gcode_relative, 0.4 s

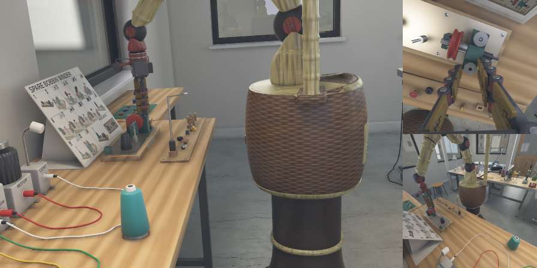R 577 -3 111, 0 -1 -100, 50 -87 1, 30. Base. Camera -77 1525 471, 27 -92 -28, -96 -26 -7

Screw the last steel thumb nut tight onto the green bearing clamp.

G91 G1 X0.6 Y0.1 Z0.4 A0.1 B0.5 C44.0 S29.5
